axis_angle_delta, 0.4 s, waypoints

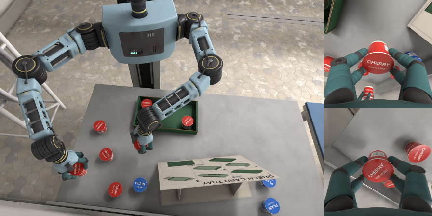R 580 -355 972, 15 10 -98, -59 81 -1, 37, tips 19 -27 131, 19 27 131, -19 27 131, -19 -27 131. L 515 -78 969, 10 -24 -97, 91 41 0, 38, tips 19 27 130, 19 -27 131, -19 -27 131, -19 27 131. Base. Camera 799 -28 1799, -48 8 -87, 16 99 1

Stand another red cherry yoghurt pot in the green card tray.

right position: -8.6 15.0 0.2; rotation: 0.02 0.02 1.00 15.4; gripper: 2.3; thumb: 0.0 0.5 -0.1; index: 0.0 -0.8 -0.2; middle: 0.0 -0.9 -0.2; ring: 0.0 0.8 -0.1
left position: -8.0 11.6 0.2; rotation: 0.00 0.02 -1.00 16.3; gripper: 2.3; thumb: 0.0 -0.5 -0.1; index: 0.0 1.0 -0.2; middle: 0.0 0.9 -0.2; ring: 0.0 -0.9 -0.2
base: 0.0 0.0 0.0
